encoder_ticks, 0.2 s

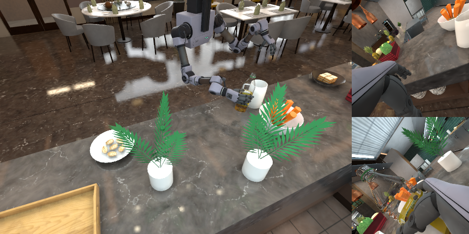R joints 20 5 92 45 -28 48, 695 -206 172, 58 81 -7, 82 -57 8, 84, tips 15 -1 126, 26 104 125, 5 91 126, -15 92 122, -39 98 105. L joints 26 34 127 36 -110 21, 491 368 233, 0 0 -100, -100 0 0, 96, tips 15 12 123, 26 -105 124, 5 -106 125, -16 -106 122, -40 -102 103. Torso joints 409. Base. Camera 1150 -1229 883, -57 48 -66, 66 75 -2
2277,2110,3097,2557,1725,2599,84,15,-1,126,26,104,125,5,91,126,-15,92,122,-39,98,105,2342,2436,3498,2455,798,2290,96,15,12,123,26,-105,124,5,-106,125,-16,-106,122,-40,-102,103,409,0,0,2048

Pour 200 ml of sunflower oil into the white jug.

2278,2053,3088,2390,1758,2612,68,18,31,127,26,83,129,5,78,124,-15,89,122,-43,97,106,2342,2435,3497,2454,798,2289,96,15,12,123,26,-105,124,5,-106,125,-16,-106,122,-40,-102,103,409,0,0,2048
